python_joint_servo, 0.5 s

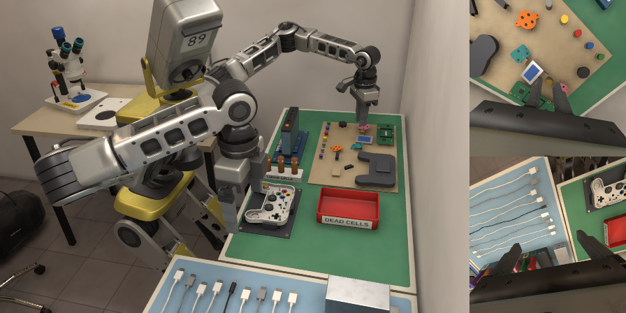R joints 158 60 -131 105 -56 104 -143, 354 -317 247, 0 0 -100, 0 100 0, 110. L joints 120 61 -124 87 -75 84 -128, 466 385 68, -1 -1 -100, -52 86 0, 23. Torso joints 278. Base. Camera 607 -848 738, -37 75 -54, 92 39 -9
right.servo_j([2.761, 1.043, -2.283, 1.827, -0.976, 1.807, -2.492])
right.gripper.move(0.110)
left.servo_j([2.101, 1.058, -2.167, 1.521, -1.301, 1.470, -2.229])
left.gripper.move(0.023)
torso.move(0.278)
base.move(0.000, 0.000, 0.000)

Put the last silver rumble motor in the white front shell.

left.servo_j([2.047, 1.058, -2.174, 1.483, -1.325, 1.415, -2.251])
